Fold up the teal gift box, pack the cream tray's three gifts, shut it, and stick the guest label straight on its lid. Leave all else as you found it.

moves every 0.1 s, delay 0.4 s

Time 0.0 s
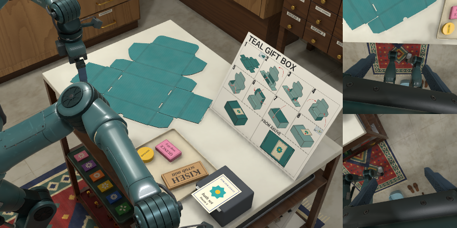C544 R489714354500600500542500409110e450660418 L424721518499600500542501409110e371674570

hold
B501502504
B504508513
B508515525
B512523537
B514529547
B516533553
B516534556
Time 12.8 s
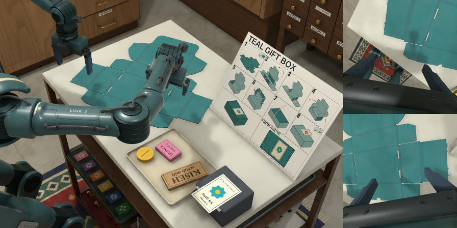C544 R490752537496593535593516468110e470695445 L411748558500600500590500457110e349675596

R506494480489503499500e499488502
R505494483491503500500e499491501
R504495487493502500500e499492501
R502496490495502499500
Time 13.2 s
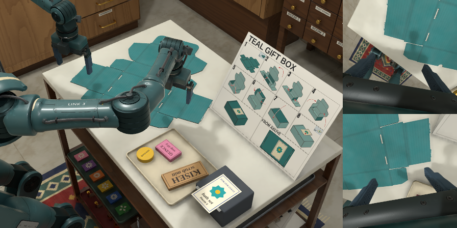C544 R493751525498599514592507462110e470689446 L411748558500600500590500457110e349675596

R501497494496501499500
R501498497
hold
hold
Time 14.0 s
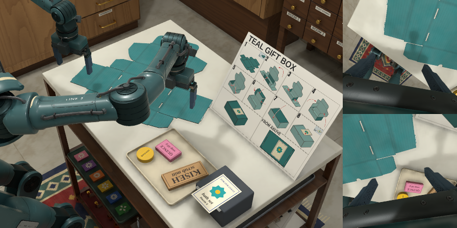C544 R496748518500600500590500457110e470685447 L411748558500600500590500457110e349675596

R499518501500500500460 L501519500500500500460
R499518501500500500460 L501519500500499500460
R500518501500500500460 L501519500500499500460
R501519500500500500460 L500519500500500500460
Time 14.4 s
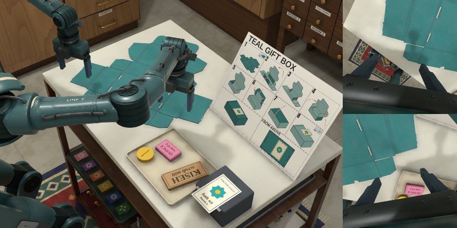C544 R496754518500600500590500457083e470688448 L411754558500600500590500457087e350679596

R500518500500500500460 L501519500500500499460
R499518500500500500460e500505503 L501519500500500499460
R500518500500500500466e500504504 L501519500500500500463
R500518501 L500519500
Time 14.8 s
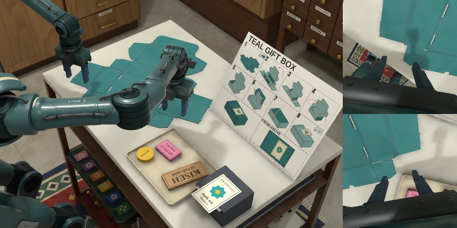C544 R495762518500600500590500457047e470692449 L412762558500600500590500457051e352684596

R500518501 L500518500e504506498
R500517500 L500517500
R500513500 L500514500
R500509500 L501509500
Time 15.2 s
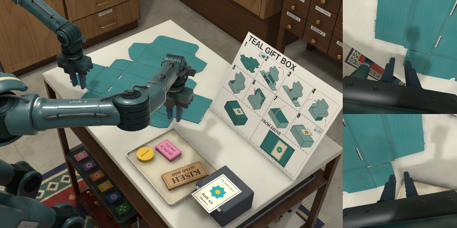C544 R495770518500600499590500457011e470694450 L412771558500600500590500457015e353688595

R500504500 L501504500
hold
R500504500500500501500
hold
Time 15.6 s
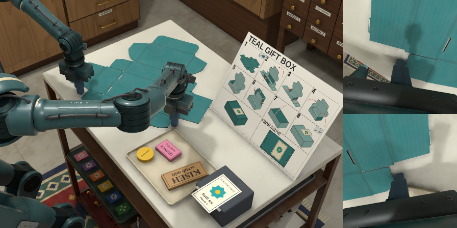C544 R495775518500600500590500457000e470697451 L412777558500600500590500457000e355690595

hold
R496502502 L504502498
R492501504 L508500497
R492500504 L509500496
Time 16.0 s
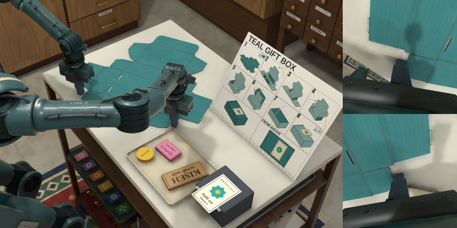C544 R495775518500600500590500457000e470697451 L412777558500600500590500457000e355691595

R495500502500500500500
R490500502500501500500 L499500502500502499500
R483500502500503501500 L494500506500503498500
R476500502501504502500 L489500510499504498500
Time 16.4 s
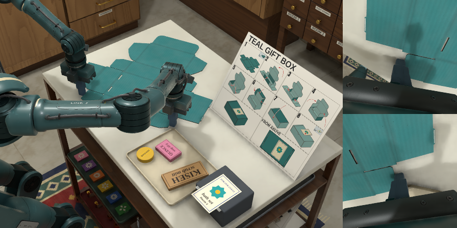C544 R494775519500600500590500457000e470697451 L414777557499600500590501457000e356691594

R471500502501505502500 L486500513499505499500
R467500503501506501500 L483500515500506499500
R464500503501506501500e501495498 L482500517500507499500
R462500503501507502500 L481500518500508499500e478494510
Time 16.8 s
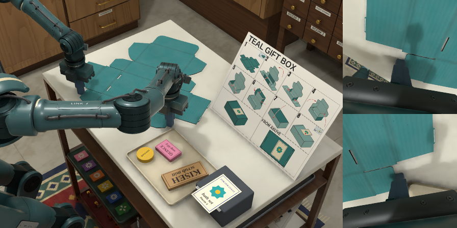C544 R489775518501600499588499453000e470696450 L411777559500600500589500454000e353690596

R460500503500507503500 L480500519499508500500
R459500503500507502500 L480500519499508499500
R460500503501507502500 L481500518499508499500
R460500504501507502500 L481500517500508499500
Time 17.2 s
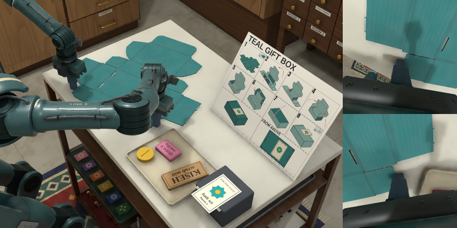C544 R477775518502600500583499445000e470694448 L402777567500600501584501446000e344689600

R463500505501507502500 L483500516500507499500
R464499505501506502500 L484500515500507499500
R468500505501505502500 L486500514499506499500
R473499505501505502500 L489500511499505499500e486497502
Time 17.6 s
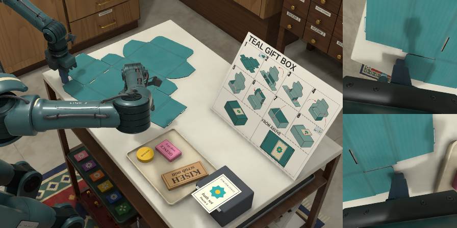C544 R462776519501600499577499436000e470694449 L394777575499600500577501437000e333688604

R478499504501504501500 L492500507499504499500
R485499504501502501500 L496500503
hold
L501500498500501500500
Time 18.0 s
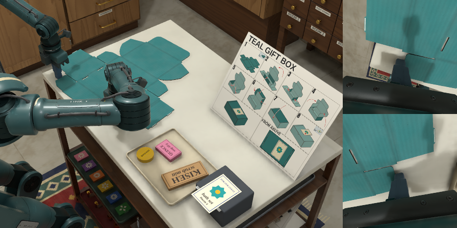C544 R451776519501600499571499430000e470695452 L387777581500600500572500431000e325688606

hold
hold
R496499504 L501500499
R495498505 L500501500
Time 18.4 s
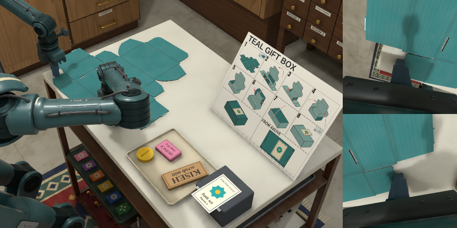C544 R448776519501600499570499428000e470695453 L386777583499600501570501429000e323687606

R495494505
R495488505
R494483507 L501501499499500499500
R493480508
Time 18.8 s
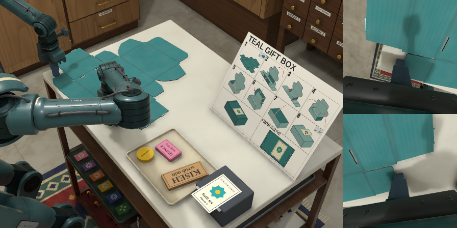C544 R447775520501600499570499428000e470695453 L385777583499600501570501429000e323687606

R492480509e499490505
R491482510e499489507
R489484512
R487487514
